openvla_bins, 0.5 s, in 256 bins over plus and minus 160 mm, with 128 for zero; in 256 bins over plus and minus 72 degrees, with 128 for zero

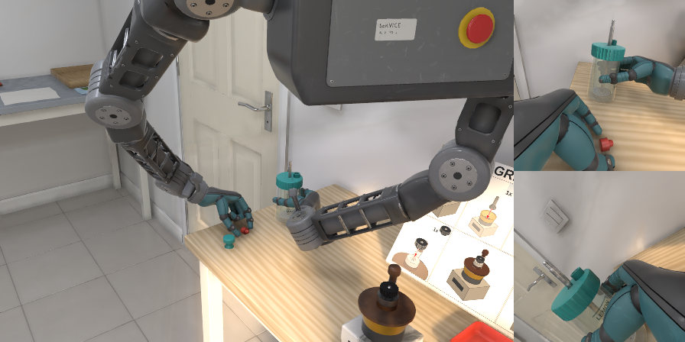R 85 69 1222, -56 -12 82, 82 -24 53, 67, tips 15 11 126, 20 92 128, 4 94 125, -12 99 122. L -36 148 1178, 48 87 -7, -66 31 -69, 21, tips 16 -22 125, 15 -71 125, 7 -44 74, -10 -40 66. Base. Camera 635, 1 -91 -41

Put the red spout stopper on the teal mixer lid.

129 129 127 128 128 128 224 128 119 127 128 130 127 128 130 128 128 128 128 128 128 128 128 128 128 52 127 128 127 128 128 128 128 128 128 128 128 128 128 128 128
